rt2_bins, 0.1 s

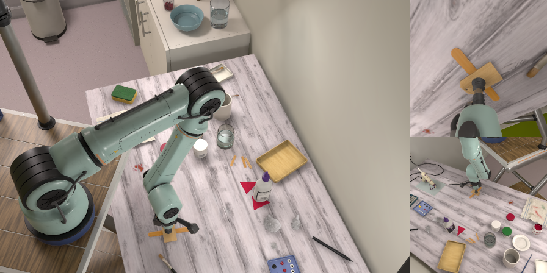R 496 78 2, 0 0 -100, 0 -100 0, 40. Camera 718 -503 1403, -11 57 -82, 98 21 2

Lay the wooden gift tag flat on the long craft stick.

0 128 128 130 128 128 128 0
